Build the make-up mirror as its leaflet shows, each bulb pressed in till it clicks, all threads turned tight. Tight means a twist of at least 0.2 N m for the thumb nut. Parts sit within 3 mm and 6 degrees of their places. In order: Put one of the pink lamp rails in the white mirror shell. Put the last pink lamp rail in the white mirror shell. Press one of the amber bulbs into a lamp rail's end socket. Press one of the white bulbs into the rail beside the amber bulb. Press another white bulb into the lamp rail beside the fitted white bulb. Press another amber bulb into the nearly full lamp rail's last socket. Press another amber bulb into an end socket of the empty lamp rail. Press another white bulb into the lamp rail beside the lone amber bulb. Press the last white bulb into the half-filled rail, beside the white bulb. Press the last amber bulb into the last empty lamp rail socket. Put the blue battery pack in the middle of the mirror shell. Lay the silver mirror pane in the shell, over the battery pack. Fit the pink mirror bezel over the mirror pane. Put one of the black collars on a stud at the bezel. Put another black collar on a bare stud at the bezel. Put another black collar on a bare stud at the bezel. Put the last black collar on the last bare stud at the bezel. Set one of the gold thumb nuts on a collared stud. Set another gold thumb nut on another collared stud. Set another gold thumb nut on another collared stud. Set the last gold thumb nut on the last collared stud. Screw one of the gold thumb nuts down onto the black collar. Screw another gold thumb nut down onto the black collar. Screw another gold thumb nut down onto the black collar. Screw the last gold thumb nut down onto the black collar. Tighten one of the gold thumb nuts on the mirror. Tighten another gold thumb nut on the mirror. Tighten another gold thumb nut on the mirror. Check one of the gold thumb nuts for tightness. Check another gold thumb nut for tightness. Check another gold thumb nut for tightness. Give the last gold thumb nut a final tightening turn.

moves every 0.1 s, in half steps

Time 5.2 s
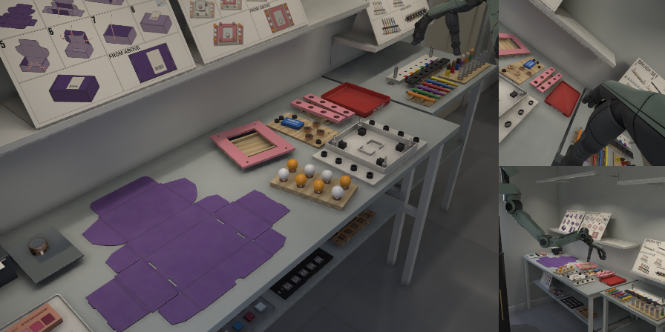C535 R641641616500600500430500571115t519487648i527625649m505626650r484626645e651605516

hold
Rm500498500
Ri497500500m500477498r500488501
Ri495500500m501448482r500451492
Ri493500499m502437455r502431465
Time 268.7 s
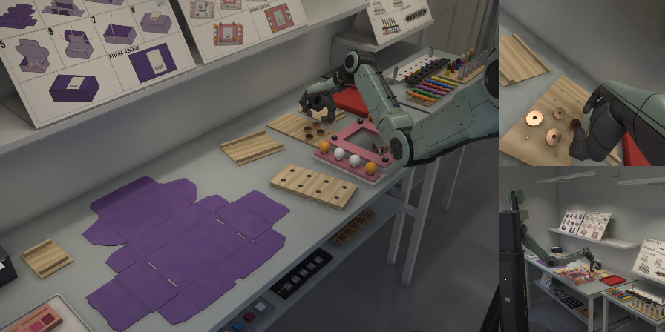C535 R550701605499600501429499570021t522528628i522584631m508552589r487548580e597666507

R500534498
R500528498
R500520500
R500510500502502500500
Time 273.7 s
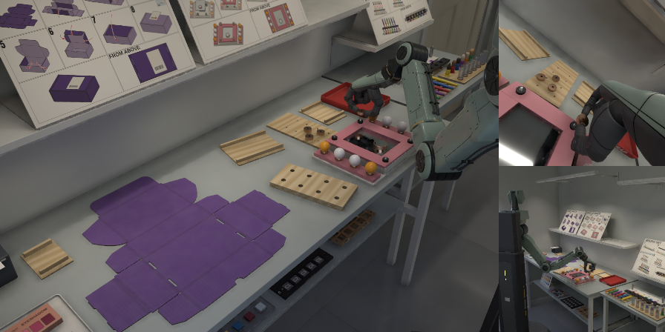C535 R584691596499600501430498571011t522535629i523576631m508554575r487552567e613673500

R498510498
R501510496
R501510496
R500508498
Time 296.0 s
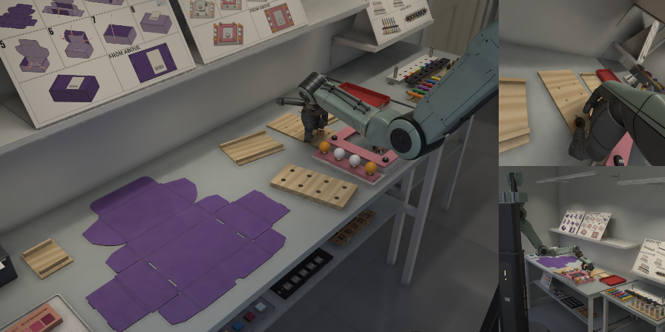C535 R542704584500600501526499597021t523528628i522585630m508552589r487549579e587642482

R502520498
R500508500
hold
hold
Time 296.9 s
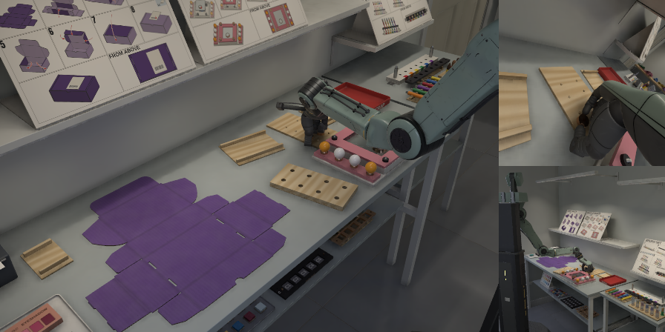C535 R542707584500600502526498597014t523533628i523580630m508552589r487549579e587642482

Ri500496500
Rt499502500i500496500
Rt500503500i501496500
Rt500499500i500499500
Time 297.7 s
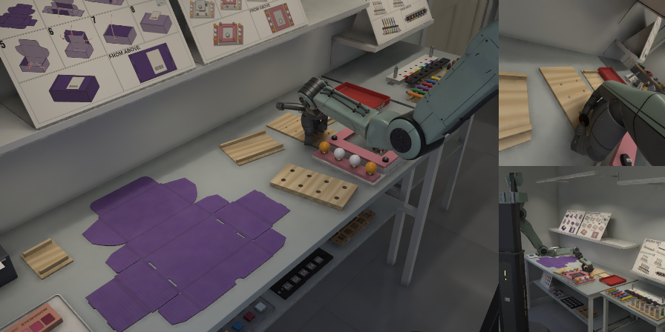C535 R542707584500600501526498597010t522535628i524577630m508551586r487549576e587642482

R500500500m500500496r500500497
Rm500500496r500500497
Rt500503499m500500496r500501497
hold
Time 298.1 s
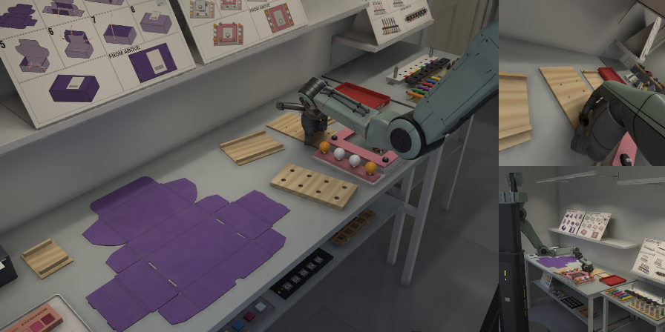C535 R542707584500600502526498597010t523535628i524576630m508552580r487550572e587642482

R500498500m500500496r500501497
R500488500
R502472498m500501498r500501497
R507450495
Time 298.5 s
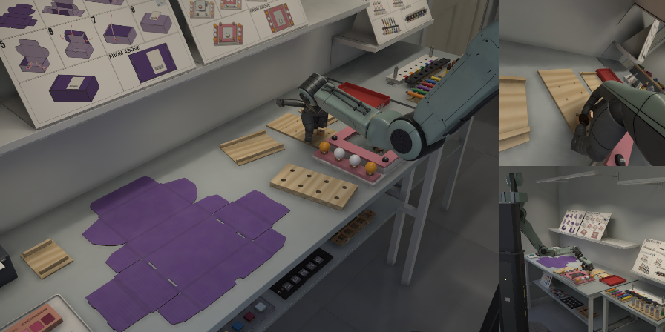C535 R542703583500600502526498597010t523535628i524576630m508552577r487551568e587642481

R512436492m500502499r500501498
R521440486500490500500
R526454481500478500500
R528472481500470498500
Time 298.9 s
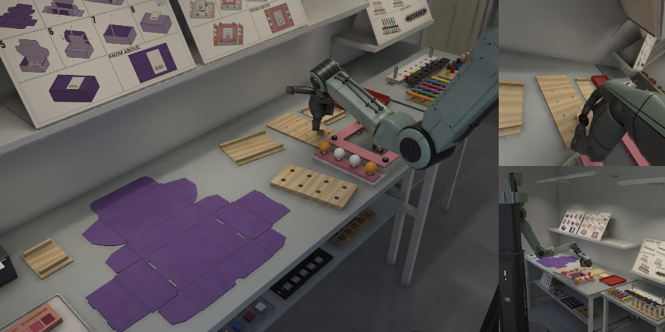C535 R547691580500600502515498599011t523535628i524576630m508554576r487551567e592645477

R525482485498466498500
R523490484498464500500
R523492484500464502500
R528496481500464500500
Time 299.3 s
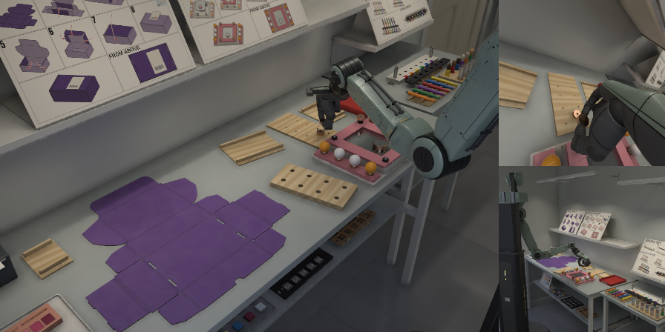C535 R552689576500600502487498599011t523535628i524576630m508554576r487551567e599648472

R530496479500464500500
R531498477500466500500
R528500479500468500500
R523500484498476502500
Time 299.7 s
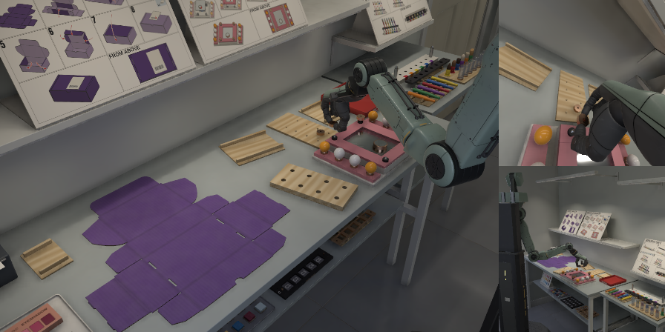C535 R559688572500600502463498593011t523535628i524576630m508554576r487551567e605650467

R516500491498484502500
R507500495500492500500
hold
hold
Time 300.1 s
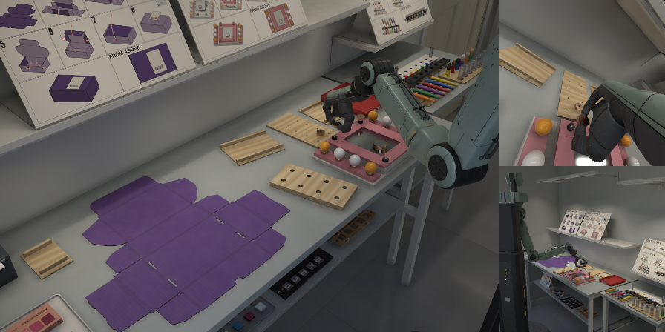C535 R560688571499600502458498591011t523535628i524576630m508554576r487551567e606651466

R500500500
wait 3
R500502500
R498508498
R499510496
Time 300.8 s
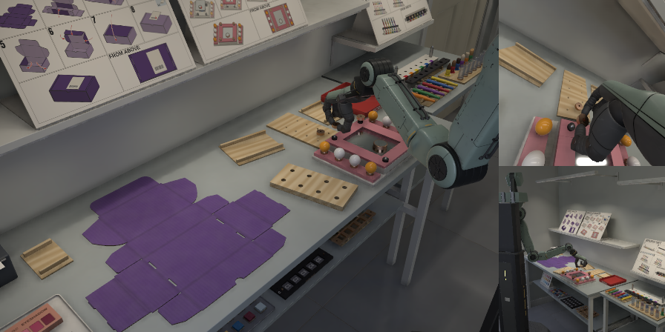C535 R560689571499600502458498591011t523535628i524576630m508554576r487551567e606651466

R499510496
R498510498
R498510498
R498510498
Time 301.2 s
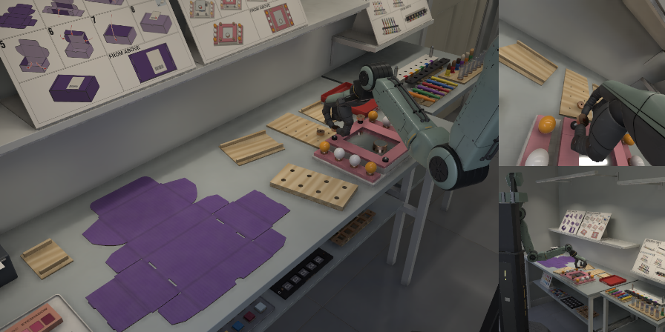C535 R560692570499600502458498591011t523535628i524576630m508554576r487551567e606651465

R498512498
R498510498
R498508498
R500506500
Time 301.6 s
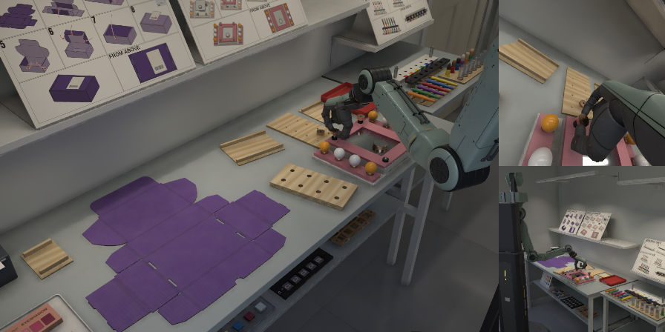C535 R559694570499600502458498591011t523535628i524576630m508554576r487551567e607651464

R500506500
R500506500
R500506500
R500506500
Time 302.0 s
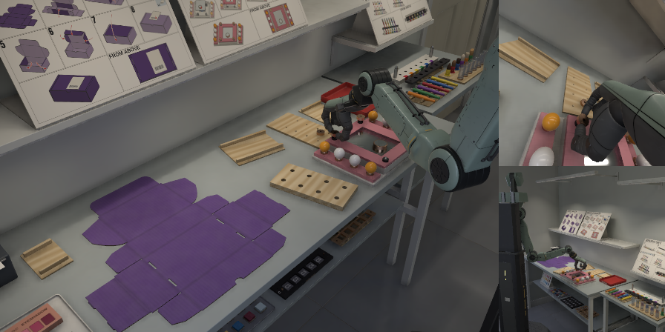C535 R559695570499600502458498591011t523535628i524577630m508554576r487551567e607651464

hold
hold
R500502498500516500500
R500502498500532500500
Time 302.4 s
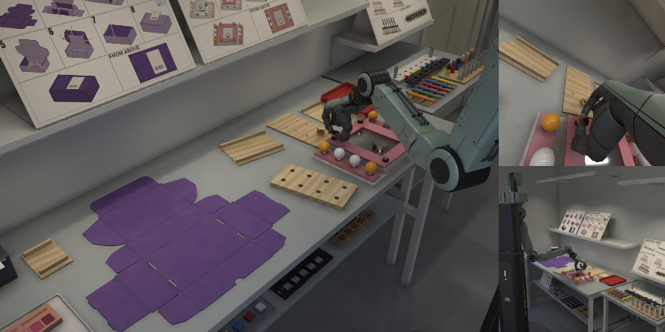C535 R559696570499600502463498593011t522535628i524576630m508554576r487551567e606651463

R500500498500538500500
R500500498500538498500t502502499
R500502498500538498500
R500502498500538500500
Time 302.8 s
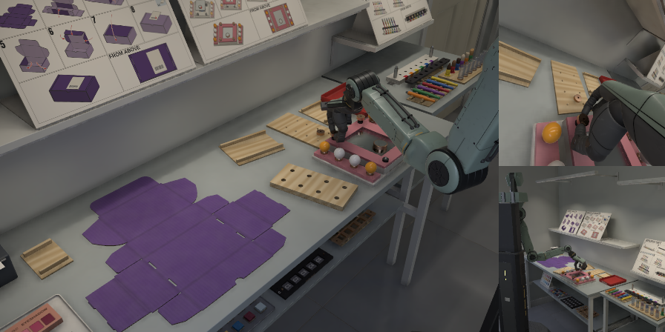C535 R560696570500600502491498600011t523536628i524576630m508554576r487551567e605651462

R498500498500538500500
R498500498500538498500
R498502498500538498500
R498500498500536500500
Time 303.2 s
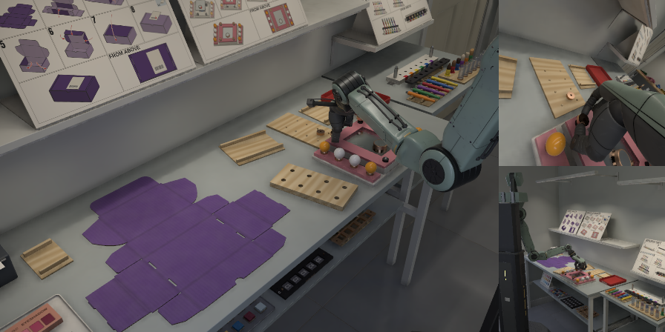C535 R560696569501600502520498598010t523536628i524576630m508554576r487551567e601651464

R498500500498522500500
hold
hold
Rt500502500
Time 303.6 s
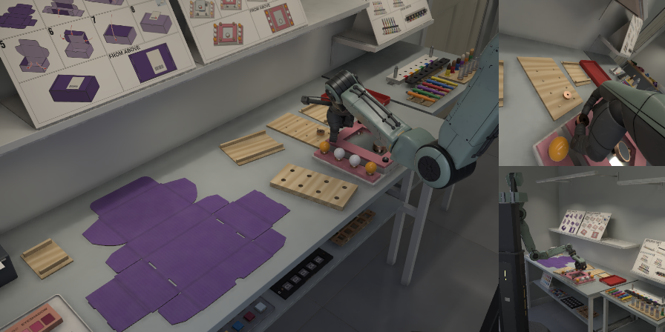C535 R559696569501600502530498596011t523535628i524576630m508554576r487551567e600650466

Rt500501500i500499500
Rt500499500i500501500
hold
Rt500499500i500501500
Rt500499500i500501500
Rt501496501i500503500
Rt500493501i499507500m500499504r500499504
Rt500495500i499505500m500498508r500498506
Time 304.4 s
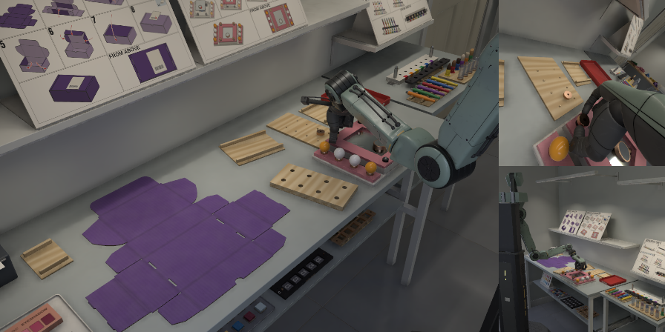C535 R559696569501600501529498596018t523530629i524582630m508553577r487551568e599650466

Rt499498500m500498509r500499507
Rm500500507r500499507
Rt499500500m500501505r500499506
R500496500r500499504
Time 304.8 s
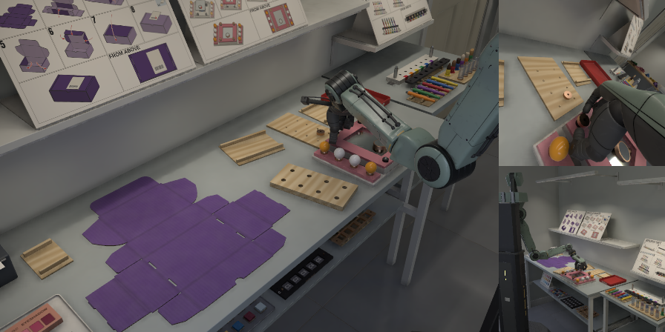C535 R559696569501600501529498596021t522528629i523584630m508552587r487549577e599650466

R500482500m500500502
R499468504500502500500r500500501
R494468519500512500500
R489478535500524500500
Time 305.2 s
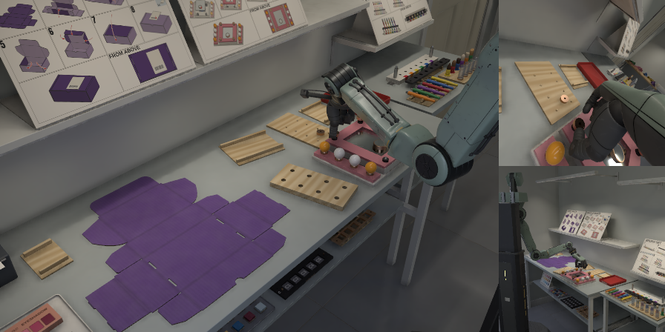C535 R559691571501600502533498594021t522528629i523584630m508552589r487549579e598649469

R483490548500532500500
R480498553500536500500
R482502550500536500500
R485506544500536500500
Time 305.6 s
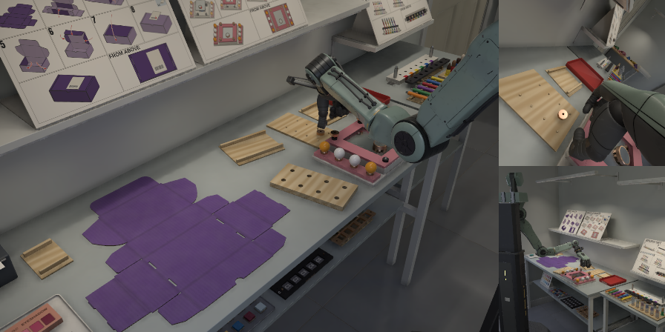C535 R555690582501600501557499582021t522528629i523584630m508552589r487549579e588642482

R486514542500532500500
R487524538500524500500
R491534527500512500500
R495536513
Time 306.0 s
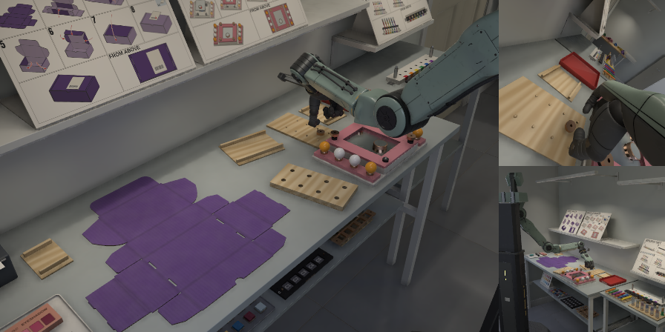C535 R552695590501600500571499571021t522528629i523584630m508552589r487549579e581633493

R499522504502500500500
hold
hold
hold
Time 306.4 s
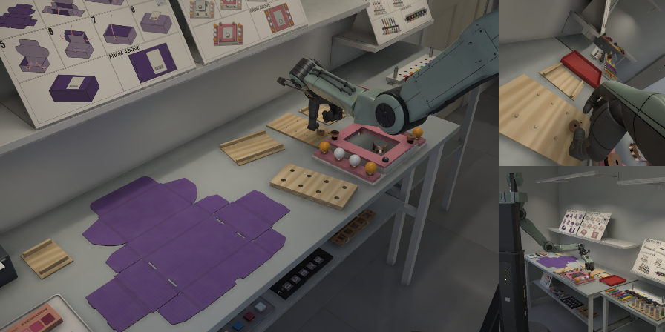C535 R552698590501600501571499571021t522528629i523584630m508552589r487549579e580633494

hold
hold
hold
R500510498
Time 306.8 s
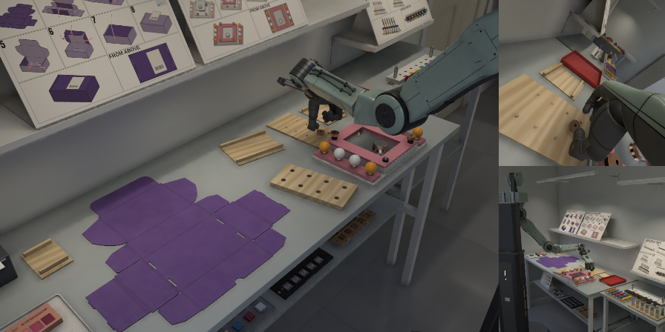C535 R552698590501600501571499571021t522528629i523584630m508552589r487549579e580633494

R500522500
R500532500
R500534500
R500528500
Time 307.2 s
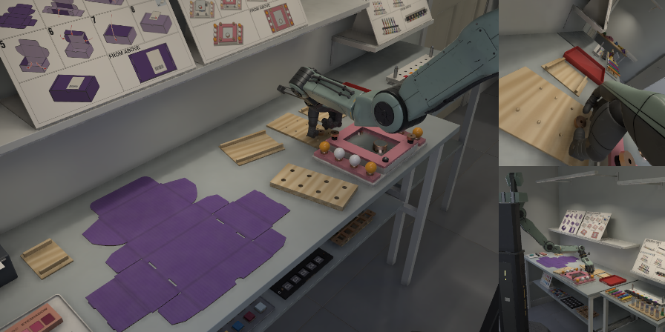C535 R552705590501600501571499571021t522528629i523584630m508552589r487549579e580632494

R500518500
R498508500
hold
R500502500
R500502500
Rt500502500i500499500
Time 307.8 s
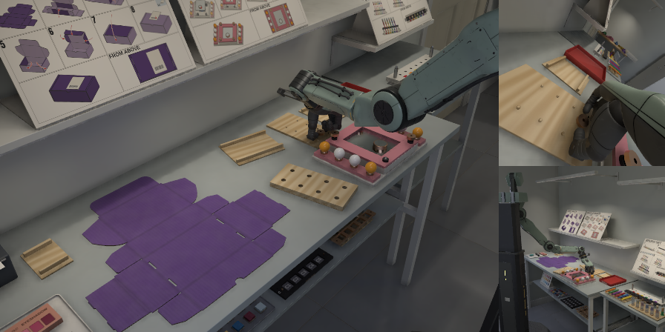C535 R552707590501600501571499571021t522528629i523584630m508552589r487549579e579631495

Rt500505500i500495500
hold
hold
Rt500502500i500496501
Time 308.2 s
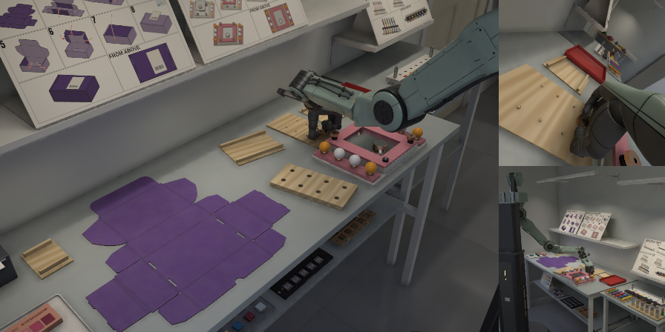C535 R552707590501600501571499571015t522532629i523580630m508552589r487549579e579631495

Ri500496501
Rt500502500i501495500
Rt500503500i501495500
Rt500499500i500499500
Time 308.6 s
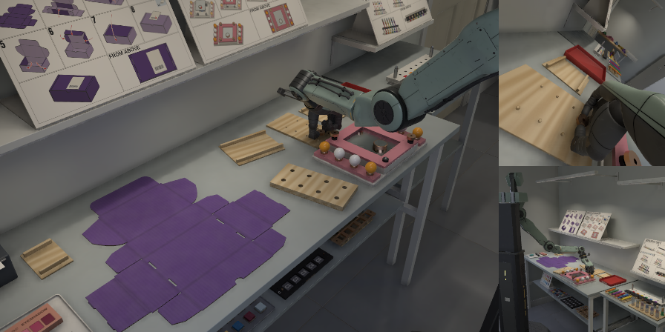C535 R552707590501600501571499571011t522534629i524576631m508552589r487549579e579631495

Rt500501499i500498499m500500499r500500499
Rt500503498i500496498m500500496r500500496
hold
Rt501504499i501495499m500500496r500500496
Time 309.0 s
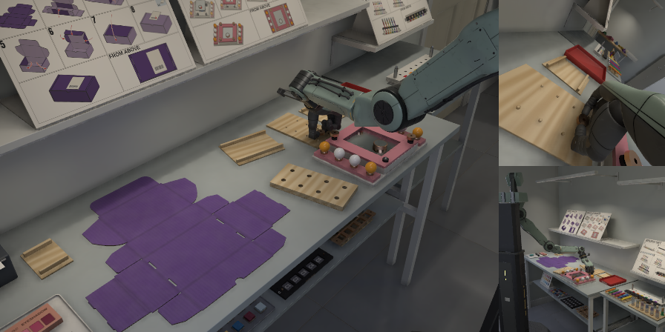C535 R552707590501600501571499571010t522535628i524576630m508552585r487549576e579631495

Rm500500496r500500497
Rm500500496r500500497
Rm500500496r500501497
hold
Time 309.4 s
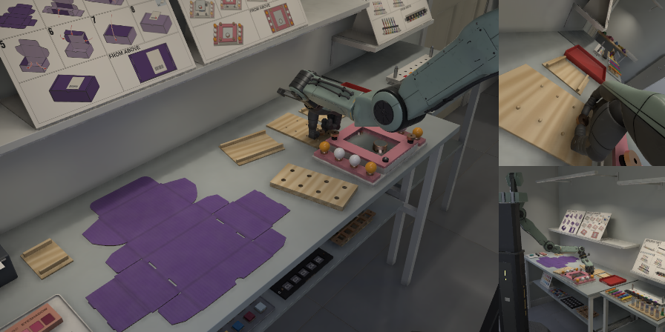C535 R552707590501600501571499571010t523535629i524576630m508552580r487549572e579631495

Rm500500496r500501497
hold
R500500500m500501497r500501497
R500490500
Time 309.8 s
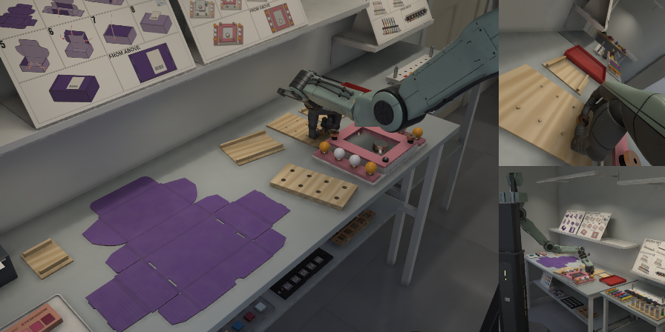C535 R552707590501600501571499571010t523535629i524576631m508553576r487551568e579632495

R500474500
R503454496
R508440489
R519440477500496498500
